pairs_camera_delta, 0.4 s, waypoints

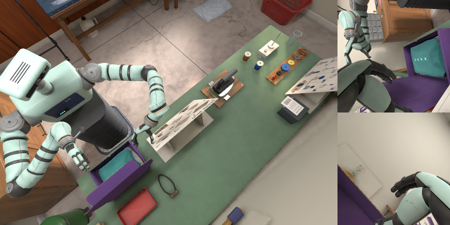R -354 224 734, 53 80 28, 38 7 -92, 56, tips 13 6 105, 18 74 105, 3 74 105. L -116 145 810, 13 90 42, 99 -13 -3, 60, tips 12 -3 105, 17 -75 105, 4 -76 106. Base. Camera 1078, -5 -36 -93

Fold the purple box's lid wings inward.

R: position x=-35 y=+21 z=-58 rotation rx=+1.3 ry=-14.8 rz=-4.4 grip=+4 thumb thumb_x=+0 thumb_y=-2 thumb_z=+0 index index_x=+0 index_y=+1 index_z=+0 middle middle_x=+0 middle_y=+1 middle_z=+0 | L: position x=-2 y=+6 z=-4 rotation rx=+0.5 ry=-0.5 rz=+0.2 grip=+1 thumb thumb_x=+0 thumb_y=+0 thumb_z=+0 index index_x=+0 index_y=+0 index_z=+0 middle middle_x=+0 middle_y=+0 middle_z=+0 | base forward=+0 left=+0 turn_left=+0.0
